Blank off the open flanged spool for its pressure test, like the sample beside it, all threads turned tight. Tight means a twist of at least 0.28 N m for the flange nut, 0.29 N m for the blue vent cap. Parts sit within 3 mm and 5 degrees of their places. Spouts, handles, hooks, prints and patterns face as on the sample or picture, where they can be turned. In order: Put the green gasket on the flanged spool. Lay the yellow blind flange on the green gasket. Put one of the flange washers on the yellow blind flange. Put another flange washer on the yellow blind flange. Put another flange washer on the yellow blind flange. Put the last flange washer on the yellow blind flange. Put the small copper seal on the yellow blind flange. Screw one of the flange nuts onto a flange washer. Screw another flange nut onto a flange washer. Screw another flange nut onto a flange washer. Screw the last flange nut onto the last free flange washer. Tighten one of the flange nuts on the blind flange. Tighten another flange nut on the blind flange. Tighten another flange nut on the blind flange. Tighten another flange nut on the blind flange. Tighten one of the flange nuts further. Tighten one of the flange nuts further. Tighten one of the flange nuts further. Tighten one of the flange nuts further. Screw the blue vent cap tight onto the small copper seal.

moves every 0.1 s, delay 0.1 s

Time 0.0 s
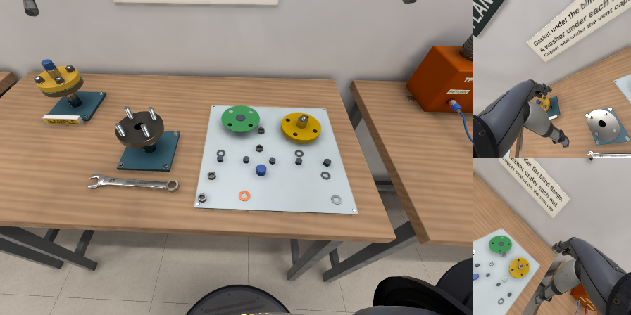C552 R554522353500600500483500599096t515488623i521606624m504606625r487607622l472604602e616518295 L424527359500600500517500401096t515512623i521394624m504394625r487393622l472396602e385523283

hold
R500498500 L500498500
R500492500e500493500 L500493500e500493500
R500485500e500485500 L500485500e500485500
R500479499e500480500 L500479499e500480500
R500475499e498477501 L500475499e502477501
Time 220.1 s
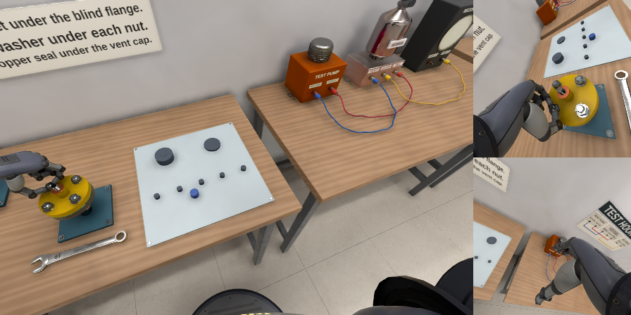C552 R554523353500600500483500599096t515488623i521606624m504606625r487607622l472604602e616519295 L380623326500600500436500423007t522469607i518439609m507455563r490457556l478458551e361555234

hold
L502501500499503500500t495479487i505522484
hold
L502501500500501500500
hold
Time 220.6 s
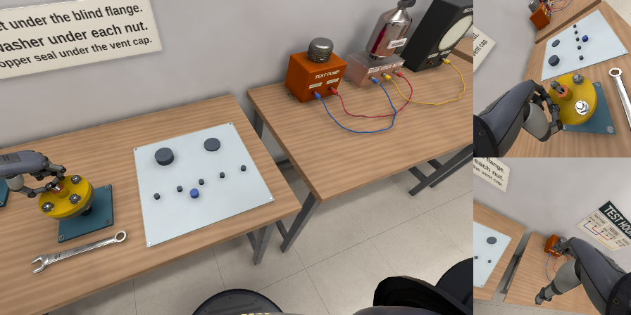C552 R554523353500600500483500599096t515488623i521606624m504606625r487607622l472604602e616519295 L380623326500600500431500428007t522469607i518440609m507455563r490457556l478458551e361555235

hold
L501501500
hold
Lt496484491i504518489
L501501500t498494497i501507497
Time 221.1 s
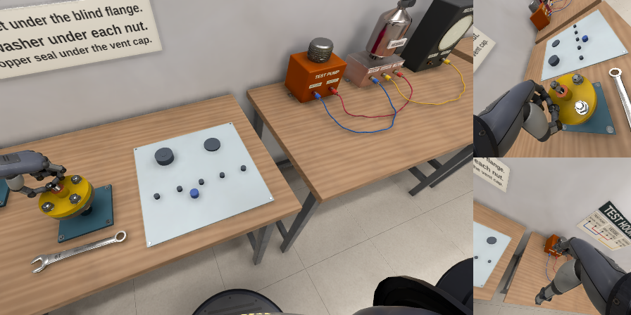C552 R554523353500600500483500599096t515488623i521606624m504606625r487607622l472604602e616519295 L380623326500600500431500428007t521469607i518440609m507455563r490457556l478458551e361555235

Lt501501500i500499500
Lt501502500i500498500
Lt501504501i500496500
Lt499505500i499495500
Lt497505500i499494499m500501505r500500503l500502504
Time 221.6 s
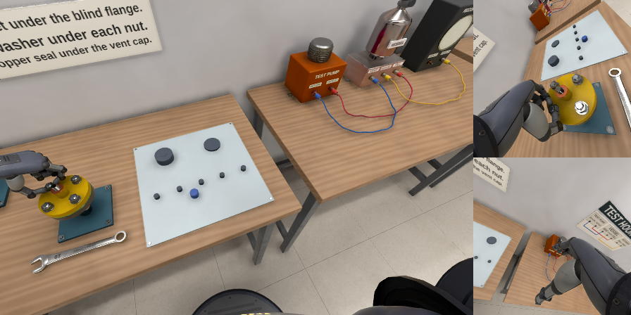C552 R554523353500600500483500599096t515488623i521606624m504606625r487607622l472604602e616519295 L380623326500600500430500428010t522472608i518438609m507455563r490457556l478458551e361555235

Lt497501499i500497499m500500506r500501504l500501503
Lt497498499i500499499m500500506r500502507l501502506
Lm500500506l500500503
Lm500501505r500500503l500500503
Lr500500502l500500502
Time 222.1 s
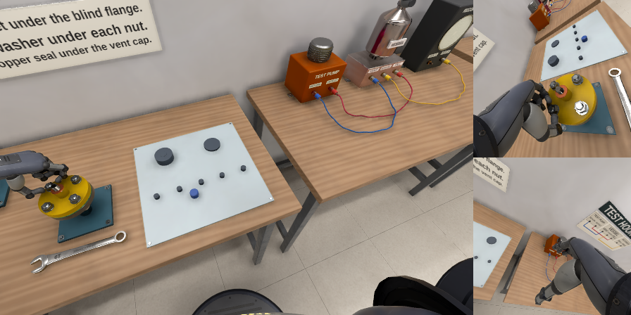C552 R554523353500600500483500599096t515488623i521606624m504606625r487607622l472604602e616519295 L380623326500600500430500428015t518474607i517433608m507455570r490459563l478460556e361555235

L500498500r500500502
L500495500
L500492500500501500500r500501501l501500501
L501489499500506500500m500500501r500501501
L502487499500511500500
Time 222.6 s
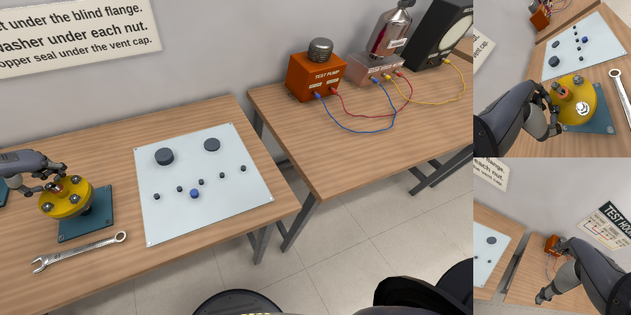C552 R554523353500600500483500599096t515488623i521606624m504606625r487607622l472604602e616519295 L380621326500600500430500429013t517473607i517433608m507456574r490459565l478460559e361555235

L504488499500515500500l500501501
L505490498500517500500
L506492497499518500500
L507493497500518500500e501499512
L507494497500518500500e501496512
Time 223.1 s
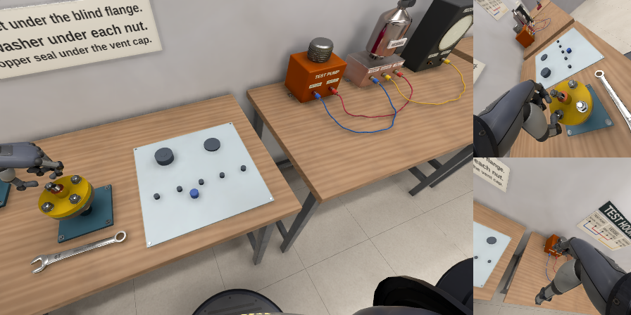C552 R554523353500600500483500599096t515488623i521606624m504606625r487607622l472604602e616519295 L382615325500600500413500451013t517473607i517433608m507456574r490460566l479461560e361555239

L507493497500517500500e502500513
L508494497499517500500e502502512
L508496496499518500500e502499513
L508495496500518500500e502500512
L509495496500517500500
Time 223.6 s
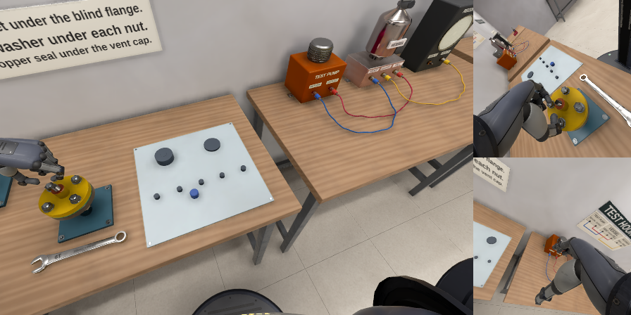C552 R554523353500600500483500599096t515488623i521606624m504606625r487607622l472604602e616519295 L386612323500600500401500484013t517473607i517433608m507456574r490460566l479461560e362554246

L509496496500517500500
L509496496500518500500
L509497496500518500500
L509498497499517500500
L509499496499517500500
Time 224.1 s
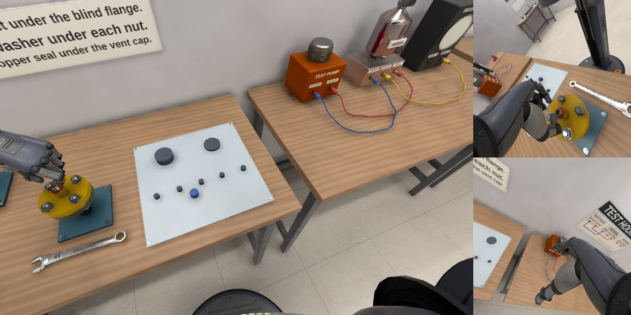C552 R554523353500600500483500599096t515488623i521606624m504606625r487607622l472604602e616519295 L391610321500600501402500518013t517473607i517433608m507456574r490460566l479461560e364555252

L509500496500518500500
L510501496500518500500
L509502496500518500500
L508504496500517500500
L508506496500517500500e504499511
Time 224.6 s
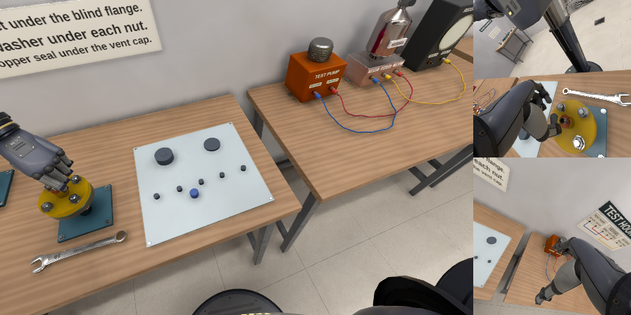C552 R554523353500600500483500599096t515488623i521606624m504606625r487607622l472604602e616519295 L396610319500600500413500550013t517473607i517433608m507456574r490460566l479461560e366556258

L507508497500518500500
L505508498500518500500
L505509498499517500500
L503509498500517501500
L502510499500518500500
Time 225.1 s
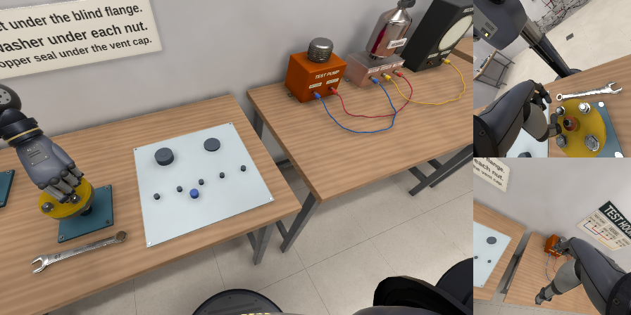C552 R554523353500600500483500599096t515488623i521606624m504606625r487607622l472604602e616519295 L400614317500600500435500576013t517473607i517433608m507456574r490460566l479461560e368557264

L502510499500518500500
L502510499500517500500
L501510499500516500500
L500510500500510500500
L500509500
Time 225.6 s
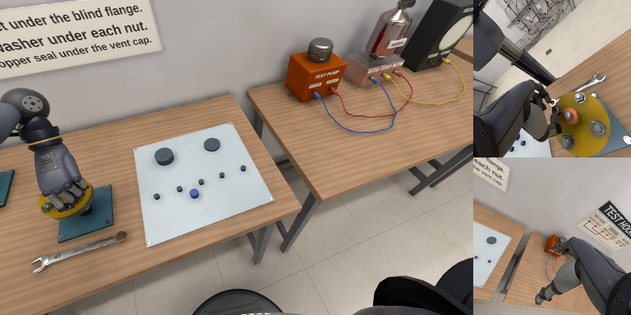C552 R554523353500600500483500599096t515488623i521606624m504606625r487607622l472604602e616519295 L401620317500600500463500593013t517473607i517433608m507456574r490460566l479461560e371560269

L500507500
L500505500
hold
hold
hold
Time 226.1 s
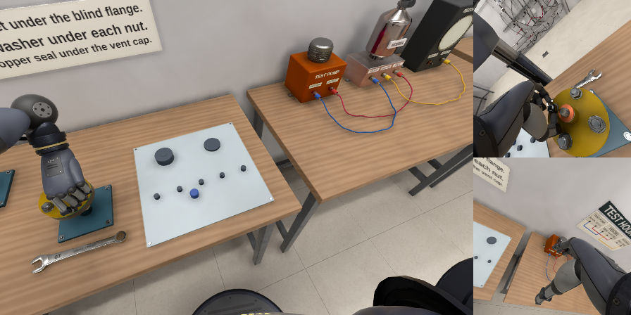C552 R554523353500600500483500599096t515488623i521606624m504606625r487607622l472604602e616519295 L401624317500600500466500594013t517473607i517433608m507456574r490460566l479461560e372561270

Lt500495500i501505500
hold
Li501505500
Lt500502500i500505500
Lt500502499i500501499
Lt501494497i501508496m500500498r500499499l500499498
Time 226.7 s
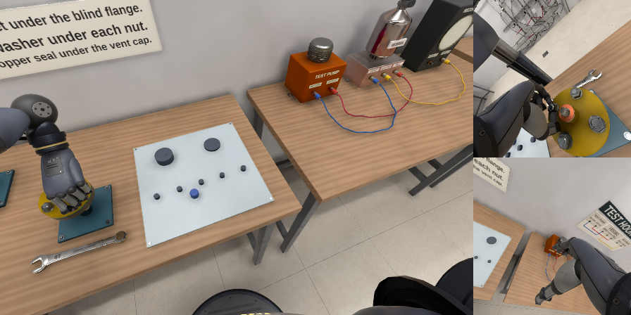C552 R554523353500600500483500599096t515488623i521606624m504606625r487607622l472604602e616519295 L401623317500600500466500594008t517470607i518438609m507456574r490460566l479461560e372561270

Lt501485493i503514491m500500497r500500497l501500497
Lt502480490i504519488m500500497l501500497
Lm500500497r500500497l501499497
Lt502479489i504520487m500500497r500500497l501500497
L500500500500502500500m500500497r500500497l500500498
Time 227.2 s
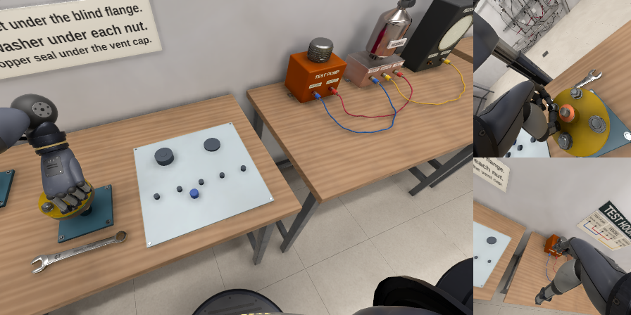C552 R554523353500600500483500599096t515488623i521606624m504606625r487607622l472604602e616519295 L401623317500600500466500594006t518469606i518439608m507456570r490460562l479460556e372561270

L500500500500506500500i504521487m500500497r500500497l500500498e501496503
L500500499500508500500m500500497r500500497l500500498
L500500499500508500500
L500501500499508500500m500500497r500499498l500499498
L500501500499508501500
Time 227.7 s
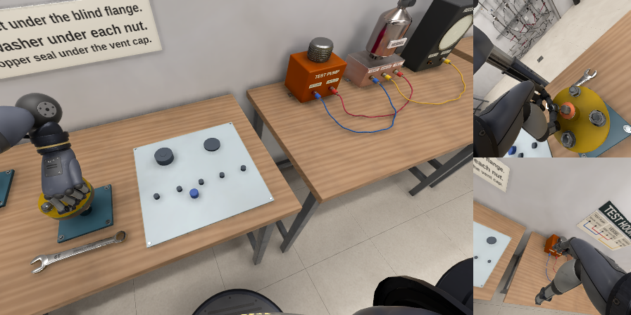C552 R554523353500600500483500599096t515488623i521606624m504606625r487607622l472604602e616519295 L401623317500600500477500597006t517468607i518439608m507456566r491460558l479461553e372560271

L500501500500508500500
L500501500500508500500m500499498r499499499l500499499e501496502
L500501500500508500500
L500501500500508500500e501494503
L500501500500508500500t503480488r500498499
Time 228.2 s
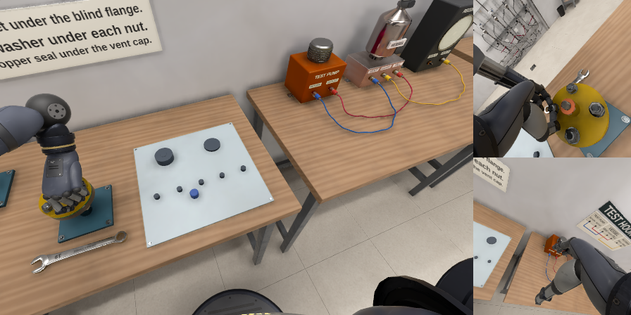C552 R554523353500600500483500599096t515488623i521606624m504606625r487607622l472604602e616519295 L401623317500600500492500600006t517468607i518439608m507455563r490459557l478459551e373559273

L500501500500507500500e501492503
L499501500500508500500
L499501500500508500500e501495502
L499501500500507500500
L499501500500506500500
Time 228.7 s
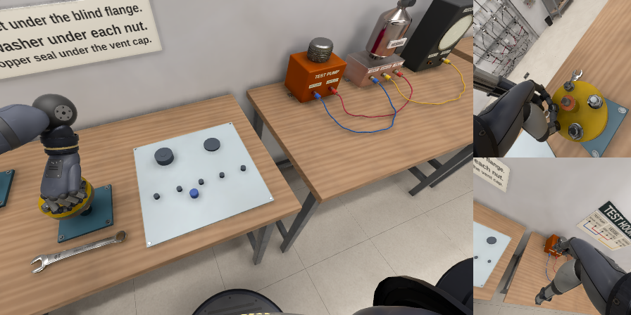C552 R554523353500600500483500599096t515488623i521606624m504606625r487607622l472604602e616519295 L401623317500600500507500600006t518468607i518439608m507455563r490457556l478459551e373555275

L499501500500505500500
hold
hold
L499501500500503500500
L499501500500506500500
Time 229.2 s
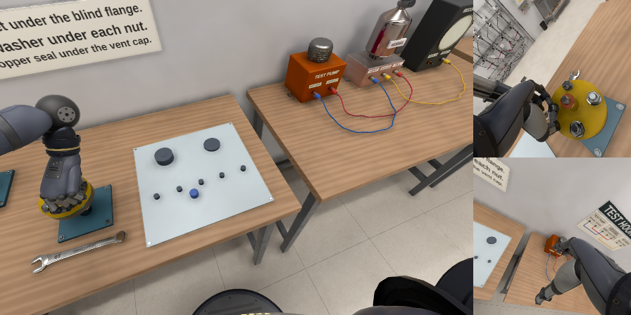C552 R554523353500600500483500599096t515488623i521606624m504606625r487607622l472604602e616519295 L401623317500600500513500599006t518468607i518439608m507455563r490457556l478459551e374555275

L499501500500508500500e502495504
L499501500500508500500
L499501500500508500500e502492504
L499501500500508500500
L499501500500508500500
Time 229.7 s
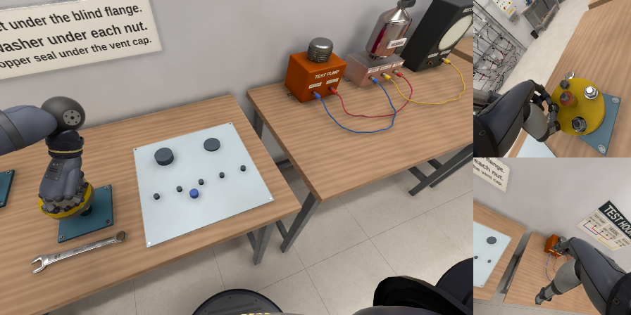C552 R554523353500600500483500599096t515488623i521606624m504606625r487607622l472604602e616519295 L400623317500600500528500596006t518468607i518439608m507455563r490457556l478459551e374552276

L499501500500507500500
L499501501500505500500
hold
hold
L499501501500503500500e501495502
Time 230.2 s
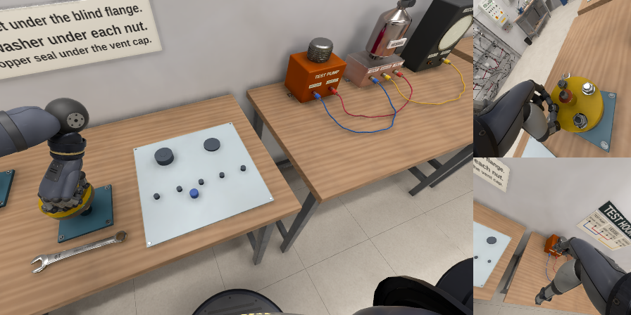C552 R554523353500600500483500599096t515488623i521606624m504606625r487607622l472604602e616519295 L400623317500600500536500593006t518468607i518439608m507455563r490457556l478459551e374552276

L499500501500506500500e501492502
hold
hold
Lt502484492i503516490
Lt501494497i501506497
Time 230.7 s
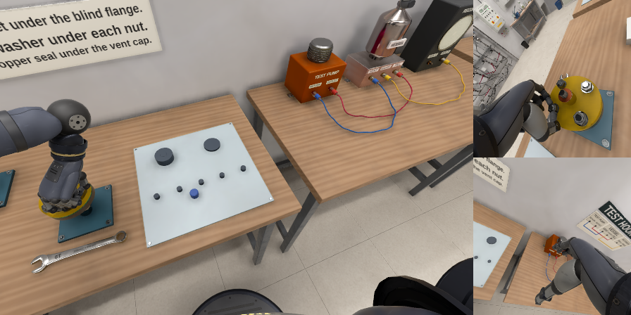C552 R554523353500600500483500599096t515488623i521606624m504606625r487607622l472604602e616519295 L400623316500600500541500591006t518468607i518439608m507455563r490457556l478459551e375550277

Lt500501500i500499500
L499501501t500503500i499498500
Lt500504500i499497500
L500500500t500505502i499496500
Lt500502500i499495500m500501505r500502504l500500503
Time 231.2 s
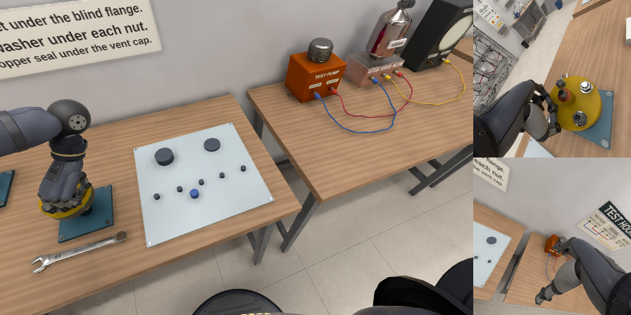C552 R554523353500600500483500599096t515488623i521606624m504606625r487607622l472604602e616519295 L400624317500600500541500591011t517472607i518436608m507455563r490457556l478459551e375550277

Li500497499m500501506r500501503l500501503
L500500500500501500500m500500507r500502507l501502506
Lm500500506r500500504l500501504
Lm500500505r500500504l500500503
L500499499r500500502l500500502
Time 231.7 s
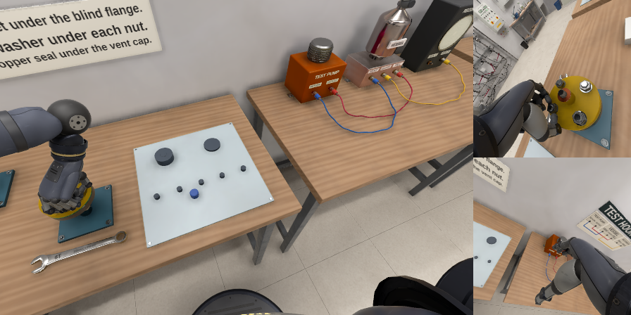C552 R554523353500600500483500599096t515488623i521606624m504606625r487607622l472604602e616519295 L400624317500600500542500591014t517473607i517433608m507456571r490459563l478460557e375550277

L500498499r500500502
L500495500m500500501
Re500501500 L500492500500499500500r500501501l501500501e501491501
L500492500500494500500r500501501e501487501
L501493501500489500500r500501501e501493501
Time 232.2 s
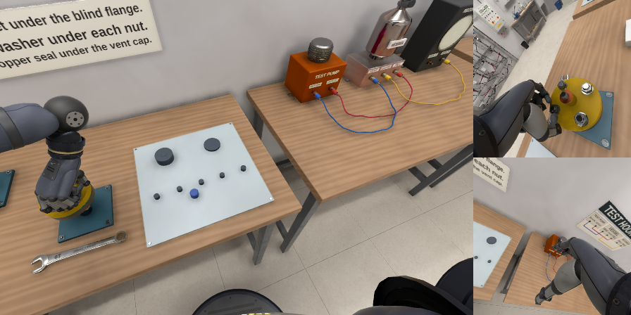C552 R554523353500600500483500599096t515488623i521606624m504606625r487607622l472604602e616519295 L400621316500600500540500592014t517473607i517433608m507456574r490459565l479461559e375548277

L500495501500486500500e500499500
L500498500500484500500e498501497
L500500500500483500500
L500500500500483500500
L500500500500483499500
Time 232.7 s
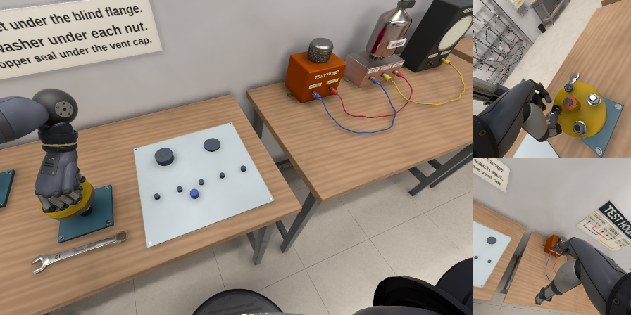C552 R554523353500600500483500599096t515488623i521606624m504606625r487607622l472604602e616519295 L401620317499600500512500599014t517473607i517433608m507456574r490460566l479460559e375547276

L500501501500483499500
L500501501500483500500
L500501500500483500500
L500501500500483500500e498499496
L500500500500483500500
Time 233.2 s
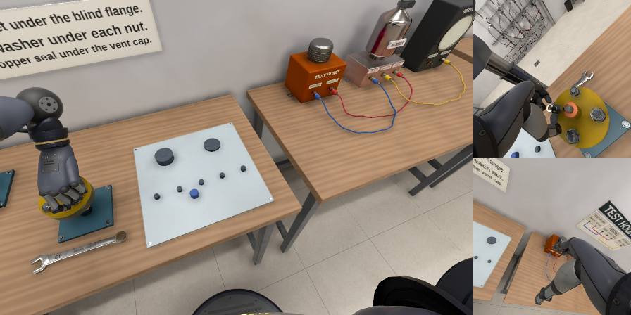C552 R554523353500600500483500599096t515488623i521606624m504606625r487607622l472604602e616519295 L401620317500600500479500598014t517473607i517433608m507456574r490460566l479460559e373549274

L500500500500483500500
L500501500500483500500
L500501500500483500500
L500501500500484500500
L500501500501484500500
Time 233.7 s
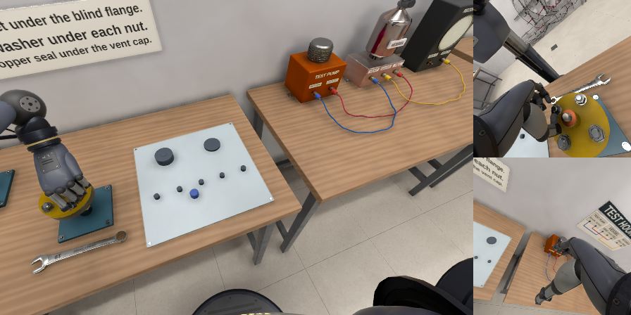C552 R554523353500600500483500599096t515488623i521606624m504606625r487607622l472604602e616519295 L401620317500600500449500586014t517473607i517433608m507456574r490460566l479460559e371549270

L500501500501484500500
L500504500500490500500
L500508500
L500507500
L500505500
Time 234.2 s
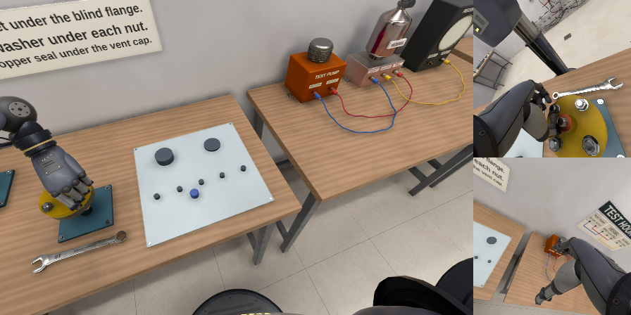C552 R554523353500600500483500599096t515488623i521606624m504606625r487607622l472604602e616519295 L401623317500600500434500575014t517473607i517433608m507456574r490460566l479460559e369551267

hold
hold
hold
Lt500495500i500505500
hold
Li500505500
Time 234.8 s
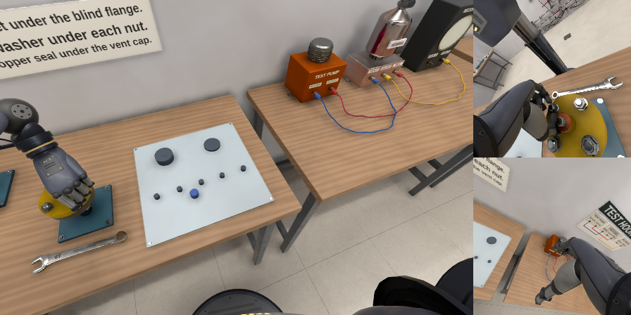C552 R554523353500600500483500599096t515488623i521606624m504606625r487607622l472604602e616519295 L401624317500600500434500575010t517471607i517435608m507456574r490460566l479460559e369551267

Lt500501500i500505500
Lt500503499i500503500
Lt501495496i501507496m500500499r500500499
Lt502486493i503513492m500500497r500500497l500500497
Lt503480490i504518488
Lm500500497r500500497
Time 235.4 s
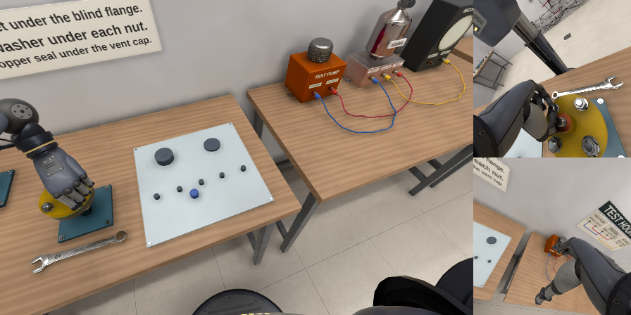C552 R554523353500600500483500599096t515488623i521606624m504606625r487607622l472604602e616519295 L401623317500600500434500575006t517469605i518439608m507456573r490460565l479460558e369551267

Lt502480490i504521487m500500497r500500497l501500498
L500500499500502500500m500500497l501499498
L500500499500505500500t502480489m500500497r500500497l500499498
L500501500500510500500i505521486m500500497r500500497l500500498
L500501499500515500500
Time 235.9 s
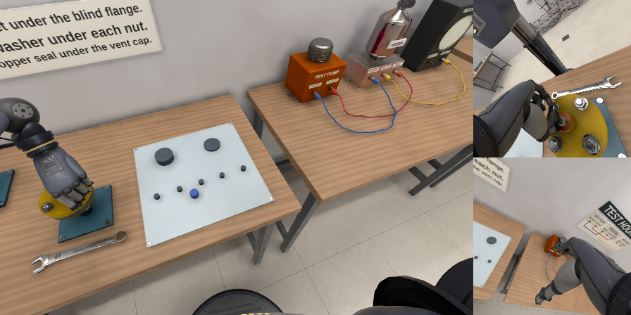C552 R554523353500600500483500599096t515488623i521606624m504606625r487607622l472604602e616519295 L401623317500600500437500578006t518469606i518439609m507456568r490460560l479460554e370551268

L500501499500518500500m500500497r500499498l500499498
L500501499500519500500
L499501499500516500500
L499501500499512500500m500499498r499499499l500499499
L499501500499509500500
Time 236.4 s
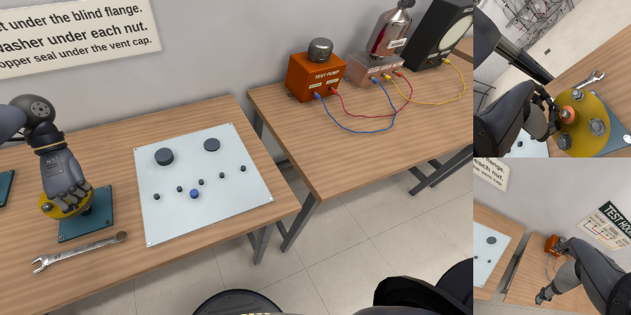C552 R554523353500600500483500599096t515488623i521606624m504606625r487607622l472604602e616519295 L401623317500600500464499593006t518468606i518439609m507456564r491459557l479459552e372551272

L499501500500508500500
L499501500500508500500i505521485r500499499e502495504
L499501500500508500500
L499501500500508500500
L499501500500507500500
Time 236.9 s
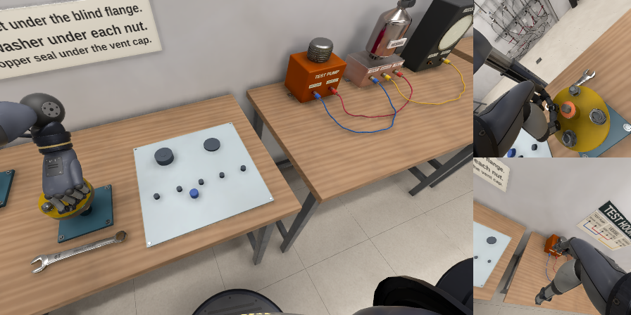C552 R554523353500600500483500599096t515488623i521606624m504606625r487607622l472604602e616519295 L401623317500600500479500598006t518468606i518439609m507455563r490458556l478458551e373550274

L499501500500507500500
L499501500500508500500
L499501500500508500500
L499501500500508500500
L499501500500508500500
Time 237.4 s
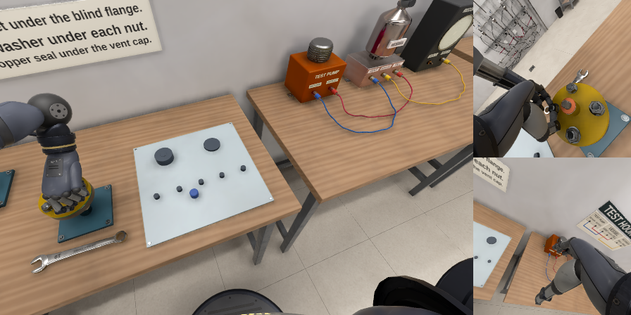C552 R554523353500600500483500599096t515488623i521606624m504606625r487607622l472604602e616519295 L401623317500600500494500600006t518468606i518439609m507455563r490458556l478458551e374550275

L499501500500508500500
L499501500500508499500
L499501500500508500500
L499501500500506500500
hold
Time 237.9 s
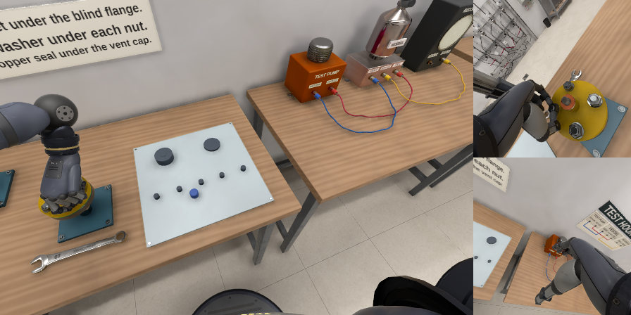C552 R554523353500600500483500599096t515488623i521606624m504606625r487607622l472604602e616519295 L401623317500600500510500600006t518468606i518439609m507455563r490458556l478458551e374550276

hold
L499501500500504500500
L499501500500507500500
L499501500500508500500
L499501500500508500500
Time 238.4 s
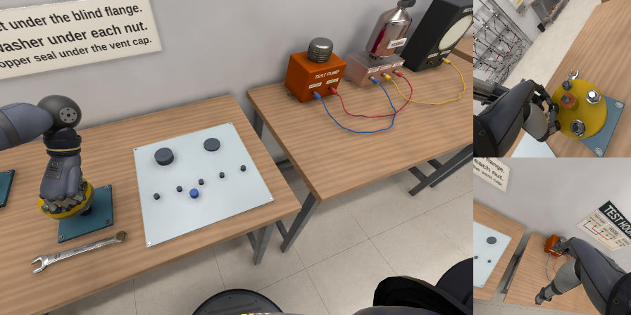C552 R554523353500600500483500599096t515488623i521606624m504606625r487607622l472604602e616519295 L401623317500600500517500599006t518468606i518439609m507455563r490458556l478458551e374550276

L499501501500508500500
L499501501500508500500
L499501501500508500500
L499501501500507500500
L499501501500504500500
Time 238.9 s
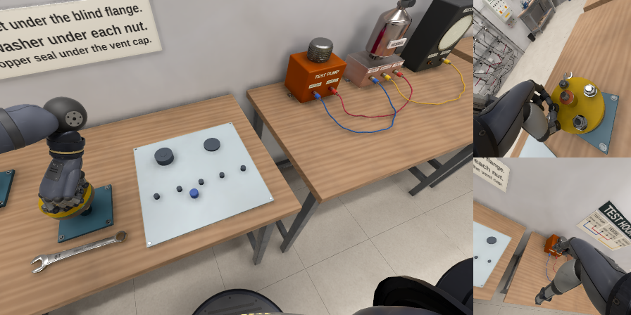C552 R554523353500600500483500599096t515488623i521606624m504606625r487607622l472604602e616519295 L401623317500600500532500595006t518468606i518439609m507455563r490458556l478458551e375549277

hold
hold
L498501501500504500500e501496501
L498501501500506500500
L499501501500504500500t500480489r500499500
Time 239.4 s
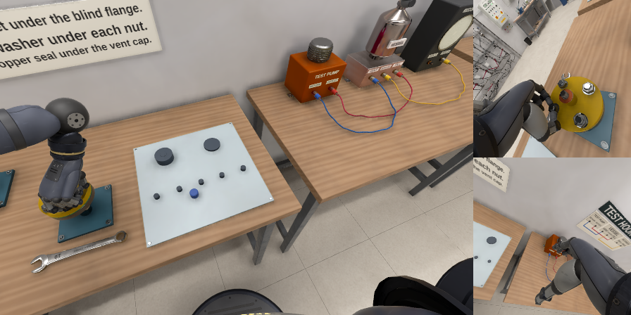C552 R554523353500600500483500599096t515488623i521606624m504606625r487607622l472604602e616519295 L401623316500600500538500593006t518468606i518439609m507455563r490458556l478458551e375549277

hold
hold
L499501501t500490495i503512493
Lt501500500i500501500r500501500
Lt500502500i499499500
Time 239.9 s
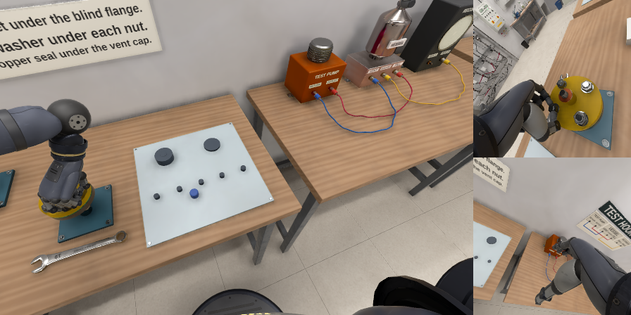C552 R554523353500600500483500599096t515488623i521606624m504606625r487607622l472604602e616519295 L401623316500600500541500591006t518468606i518439609m507455563r490457556l478458551e375548277

Lt500504501i499497500
Lt500504500i499496500
Lt500504500i500494499m500501503r500501502l500501501
Lt500502499i500496499m500501507r500503503l501502505
Lt499500500i500498499m500502507r500501506l500501503
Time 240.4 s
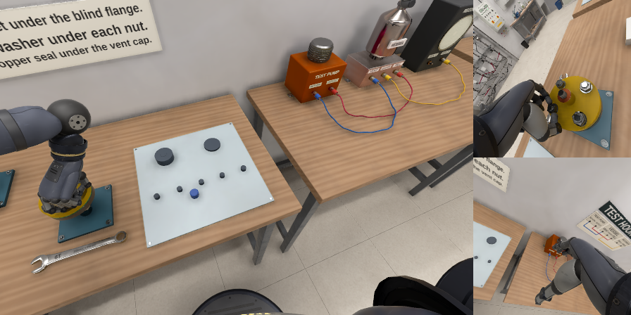C552 R554523353500600500483500599096t515488623i521606624m504606625r487607622l472604602e616519295 L400624317500600500541500591013t518473607i517434609m507455563r490458557l478458551e375548277

Lm500500506l500502505
L500499500i500501500m499500505r500500503l500501504
L500497500r500500502
L500493500r500500502
L500491500500497500500m500500501r500500502l501500501
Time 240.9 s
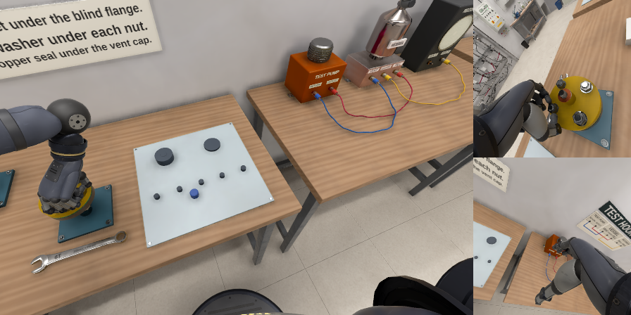C552 R554523353500600500483500599096t515488623i521606624m504606625r487607622l472604602e616519295 L400623317500600500541500591013t517473607i517433608m506457573r490460563l478461558e375548277

L500491499500491500500r500500502
L499493499500486500500
L499495500500483500500
L500496500500481500500
L500497500500481500500r500500501
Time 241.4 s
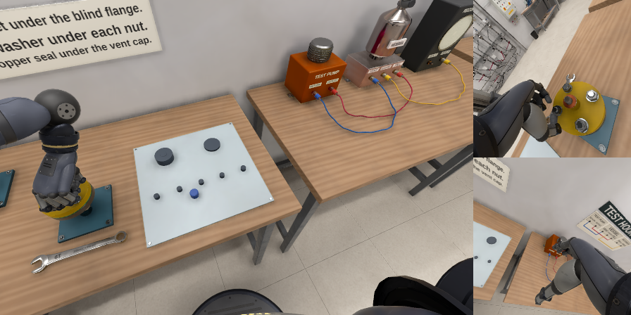C552 R554523353500600500483500599096t515488623i521606624m504606625r487607622l472604602e616519295 L400619317500600500523500597013t517473607i517433608m506457574r490460565l479461559e374547276

L500497500500482499500
L500497500500482499500e498499497
L500497500500482500500
L500497500500482500500
L500497499500482500500
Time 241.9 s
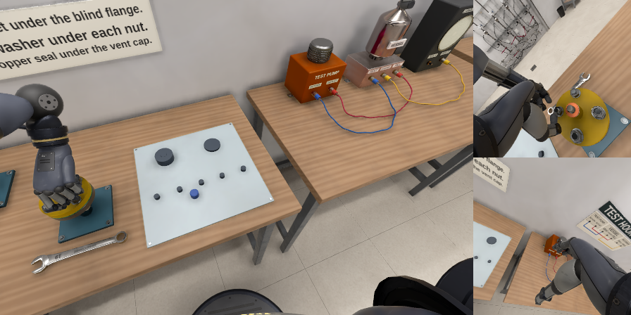C552 R554524353500600500483500599096t515488623i521606624m504606625r487607622l472604602e616519295 L400617317500600500487500599013t517473607i517433608m506457574r490460566l479461559e373548273

L500497500500481500500
L500497500500481500500
L499497499500482500500
Re499500500 L499497499500482500500e495497490
L499497499500482500500
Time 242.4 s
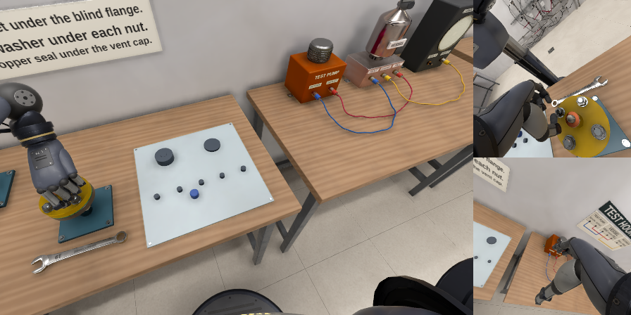C552 R554524353500600500483500599096t515488623i521606624m504606625r487607622l472604602e616519295 L400616316500600500453500588013t517473607i517433608m506457574r490460566l479461559e370549269

L499497500500482500500
L499497500500482499500
L498497499500481500500
L498498499500481500500
L498498499501482500500
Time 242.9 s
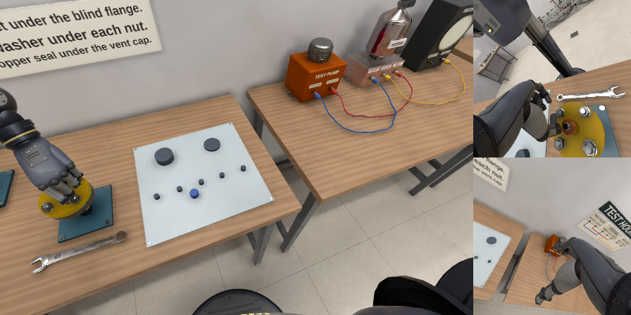C552 R554523353500600500483500599096t515488623i521606624m504606625r487607622l472604602e616519295 L400614316500600499425500566013t517473607i517433608m506457574r490460566l479461559e367548262

L498498499501482500500
L498498499500482500500e495498484
L497498498500482500500
L497498499500482500500
L498499499500482499500
